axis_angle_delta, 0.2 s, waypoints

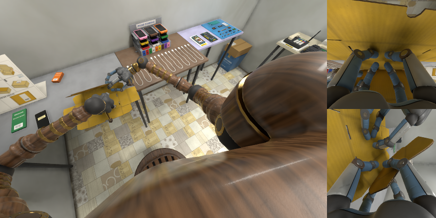R 718 76 900, 0 93 -38, 76 25 60, 34, tips 0 -24 179, 22 -4 177, -1 30 181, -27 29 176. L 636 152 852, 63 6 -77, -60 67 -44, 31, tips 0 26 179, 26 1 179, 0 -25 179, -25 0 179. Base. Head -26 61. Camera 91 -30 1497, 44 -22 -87, -44 -90 0

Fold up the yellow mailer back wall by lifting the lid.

right position: -1.1 1.1 -1.1; rotation: 0.01 0.95 0.31 5.8; gripper: 2.0; thumb: 0.0 -0.5 0.0; index: 0.8 1.6 0.0; middle: 0.1 -0.9 -0.4; ring: 0.5 -6.0 -0.4
left position: 0.7 -0.1 -1.4; rotation: -0.58 -0.81 0.09 1.0; gripper: 4.6; thumb: 0.0 1.5 0.6; index: 2.2 -0.1 0.7; middle: 0.0 0.0 0.0; ring: 0.0 0.0 0.0
base: 0.0 0.0 0.0
